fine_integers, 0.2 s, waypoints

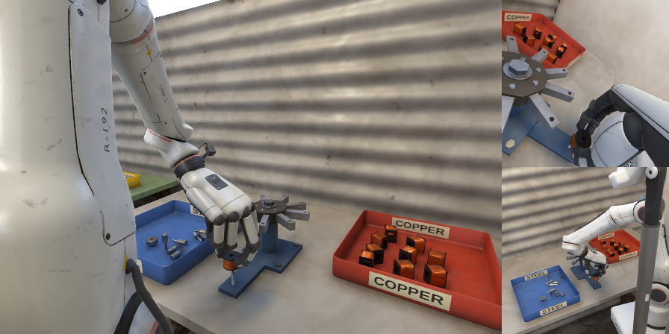R 398 194 88, 0 0 -100, 18 -98 0, 32, tips 21 38 176, 34 91 178, 9 93 178, -14 57 85, -30 58 76. Base. Camera 33 -207 414, 71 66 -24, 67 -74 -3
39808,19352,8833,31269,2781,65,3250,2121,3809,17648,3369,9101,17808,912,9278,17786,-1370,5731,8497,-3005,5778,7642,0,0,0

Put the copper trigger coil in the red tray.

40840,18410,15809,31251,2760,33,1721,2213,4911,17445,3286,8672,17672,914,8666,17596,-1475,5932,7989,-3032,5935,7239,-2,14,7
